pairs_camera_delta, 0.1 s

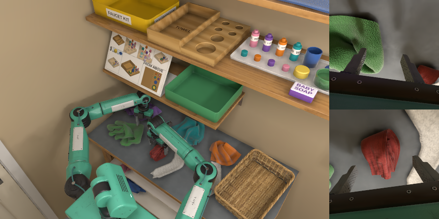R -38 221 1599, 4 70 71, 76 44 -48, 110. L -131 97 1720, -4 83 56, 92 25 -30, 70. Base. Camera 1362, -4 -70 -71

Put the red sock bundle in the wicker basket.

R: position x=+1 y=+10 z=+10 | L: position x=+0 y=+0 z=+1 | base forward=+0 left=+0 turn_left=+0.0
